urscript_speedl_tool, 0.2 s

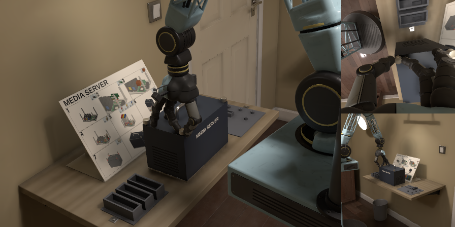R -12 597 1055, 0 100 0, -69 0 73, 15, tips 0 -20 175, 30 95 176, 0 18 177, -30 100 175. Base. Camera 796, -4 46 89, 100 8 0

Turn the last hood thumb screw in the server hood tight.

speedl(in_tool([-0.002, 0.005, -0.010, -0.01, 0.01, -0.03]), a=5)
rq_move(254)
set_thumb([0.000, -0.016, 0.010])
set_index([0.000, 0.000, 0.000])
set_middle([0.000, 0.034, 0.020])
set_ring([0.000, 0.000, 0.000])
set_base([0.000, 0.000, 0.00])
